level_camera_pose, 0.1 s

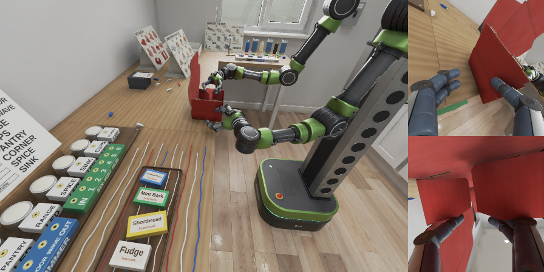R 53 431 974, -28 20 -94, 95 -5 -30, 42, tips 0 -30 145, 12 29 147, -12 29 147. L 61 433 696, -62 34 71, 48 -55 69, 54, tips 0 36 145, 12 -36 147, -12 -35 146. Base. Camera 506, 2 62 79, 100 -4 0
R513608493472520406595495470042t500500500i500500500m500500500 L515608424438534571548445569054t500500500i500500500m500500500 B500500500

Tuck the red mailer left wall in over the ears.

R514609493471519406595495470043t500499500 L517608429439538570525426563055t500501500
